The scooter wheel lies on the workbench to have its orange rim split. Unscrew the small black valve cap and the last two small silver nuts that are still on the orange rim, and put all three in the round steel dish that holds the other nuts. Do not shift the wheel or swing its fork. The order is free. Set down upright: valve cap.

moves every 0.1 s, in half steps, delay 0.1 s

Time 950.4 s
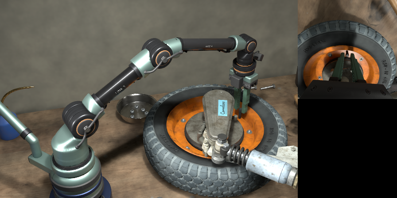C536 R562722526500600500566500425019

R500500500500448500500
R500500500500410500500
R500500500500390500496
R500500500500388500504
R500500500500386500500
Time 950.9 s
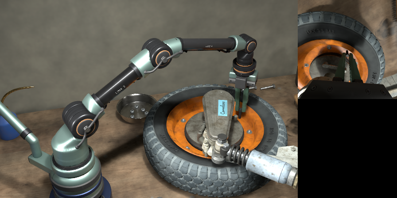C536 R562721526500600500598500481010

R500500500500386500500
R500500500500386500500
R498500500500386500500
R498500500500386500500
R498500500498386502500
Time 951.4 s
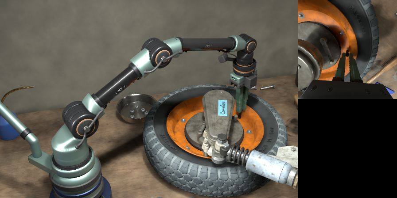C536 R562721526501600500566499575010

R498500500498386502500
R498500500498386502500
R498500500500386500500
R498500500500386500500
R498500498498386502500
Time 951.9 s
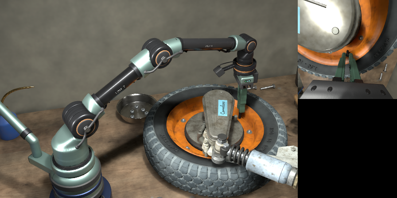C536 R562721526501600500468500595010

R498500498498386502500
R498500498500386500500
R498500498500386500500
R498500498498386502500
R498500498498386502500
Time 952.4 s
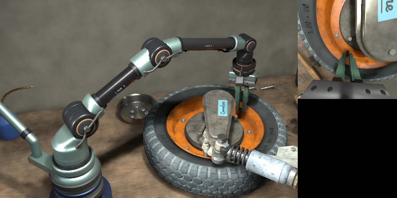C536 R562721526500600500402500521010

R500502498500386500500
R500500498500386500500
R500500498500386500500
R500500498500384500500
R500500498500386500500
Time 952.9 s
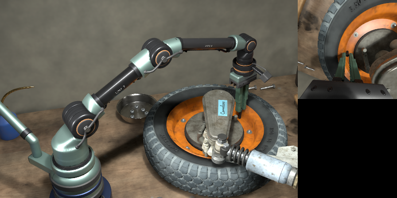C536 R562721526500600500426500433010

R500500498500388500500
R500500498500386500500
R500500498500394500500
R500500498500432500500
R500500498500474500500
